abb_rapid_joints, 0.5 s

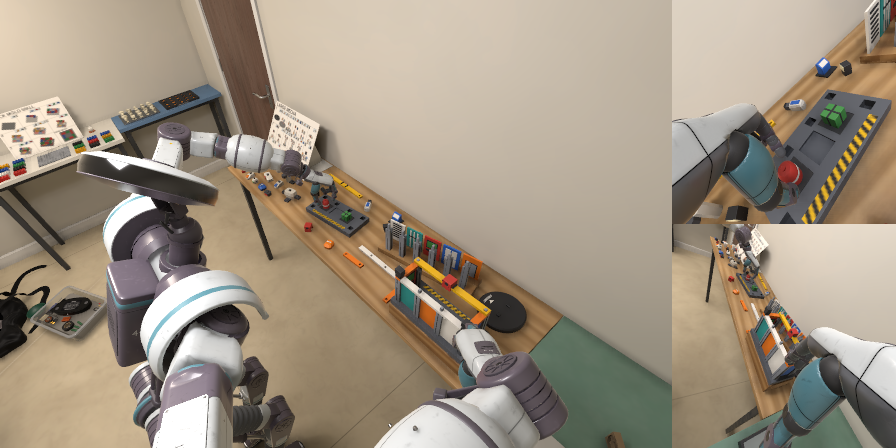R joints 72 122 -50 116 140 -57 -56, 431 -568 344, 0 0 -100, 71 70 0, 119, tips 21 -14 152, 30 130 154, 6 130 154. L joints 126 67 -121 103 70 -34 30, 738 376 66, -1 0 -100, -95 31 1, 28, tips 22 -25 153, 22 -91 155, 9 -55 92. Torso joints 443. Camera 105 -689 1065, 39 62 -68, 78 -61 -11
T_ROB_R: MoveAbsJ [71.8,122.0,-49.5,115.6,140.5,-56.5,-56.2], vmax, fine, tool0;
T_ROB_R: g_MoveTo 119.0;
T_ROB_R: Set_thumb [21.4,-13.7,151.9];
T_ROB_R: Set_index [29.9,129.7,153.6];
T_ROB_R: Set_middle [5.8,130.3,154.5];
T_ROB_L: MoveAbsJ [126.0,67.2,-121.0,103.5,69.8,-33.6,30.0], vmax, fine, tool0;
T_ROB_L: g_MoveTo 27.6;
T_ROB_L: Set_thumb [21.5,-24.7,153.2];
T_ROB_L: Set_index [22.1,-90.9,155.0];
T_ROB_L: Set_middle [8.8,-54.6,92.0];
Set_torso [442.9];

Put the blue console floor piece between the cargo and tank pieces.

T_ROB_R: MoveAbsJ [71.7,121.9,-49.5,115.6,140.4,-56.5,-56.2], vmax, fine, tool0;
T_ROB_R: Set_thumb [21.2,-13.5,151.9];
T_ROB_R: Set_index [30.0,129.5,153.6];
T_ROB_R: Set_middle [5.7,130.2,154.5];
T_ROB_L: MoveAbsJ [127.6,59.4,-119.0,103.2,63.1,-39.8,47.0], vmax, fine, tool0;
T_ROB_L: Set_thumb [21.4,-24.7,153.2];
T_ROB_L: Set_index [22.1,-91.0,155.1];
T_ROB_L: Set_middle [8.0,-54.7,92.9];
